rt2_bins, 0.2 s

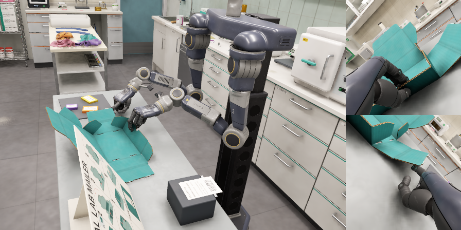R 463 -202 852, 14 6 -99, 90 41 15, 0, tips 38 83 86, 26 142 99, 5 40 64, -10 37 59, -21 38 54. L 458 24 903, 49 7 -87, -86 -12 -50, 0, tips 15 -40 123, 24 -51 126, 5 -51 124, -10 -43 56, -22 -42 51. Base. Camera 692 1060 1519, -33 -83 -46, -94 34 7

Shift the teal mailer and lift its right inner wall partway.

0 128 128 128 128 128 128 255 128 128 128 129 129 127 128 128 128 128 128 128 128 128 128 128 128 128 128 128 128 254 128 128 128 128 128 128 128 128 128 128 128 128 128 128 128 128 128 128
